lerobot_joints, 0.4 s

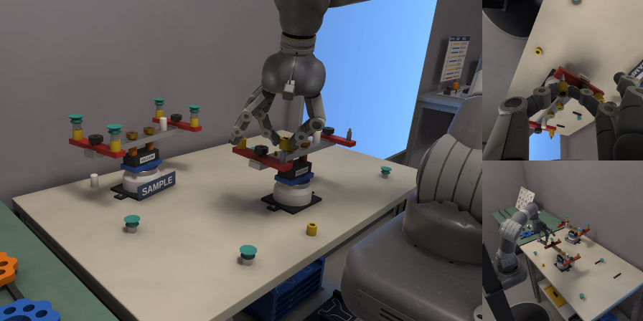R joints 90 40 128 133 -74 96 -3, 387 22 204, 17 -18 -97, 86 51 5, 14, tips 0 -20 175, 30 96 176, 0 18 177, -30 95 176. Torso joints 680. Base. Camera -74 634 428, 64 -68 -34, -71 -70 6
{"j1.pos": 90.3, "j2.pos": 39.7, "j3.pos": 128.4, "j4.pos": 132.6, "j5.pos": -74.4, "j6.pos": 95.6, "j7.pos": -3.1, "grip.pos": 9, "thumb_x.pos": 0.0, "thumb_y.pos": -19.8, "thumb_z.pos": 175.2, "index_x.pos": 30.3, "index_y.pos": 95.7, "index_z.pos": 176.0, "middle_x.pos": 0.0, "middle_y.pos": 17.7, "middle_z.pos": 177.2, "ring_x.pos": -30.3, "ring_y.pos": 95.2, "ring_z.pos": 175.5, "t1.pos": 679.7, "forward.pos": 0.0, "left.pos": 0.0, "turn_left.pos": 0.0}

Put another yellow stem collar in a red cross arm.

{"j1.pos": 89.6, "j2.pos": 39.8, "j3.pos": 127.2, "j4.pos": 133.7, "j5.pos": -74.6, "j6.pos": 93.9, "j7.pos": -1.6, "grip.pos": 0, "thumb_x.pos": 0.0, "thumb_y.pos": -9.3, "thumb_z.pos": 171.4, "index_x.pos": 30.3, "index_y.pos": 95.6, "index_z.pos": 176.1, "middle_x.pos": 0.0, "middle_y.pos": 2.5, "middle_z.pos": 171.3, "ring_x.pos": -30.3, "ring_y.pos": 95.3, "ring_z.pos": 175.4, "t1.pos": 679.7, "forward.pos": 0.0, "left.pos": 0.0, "turn_left.pos": 0.0}
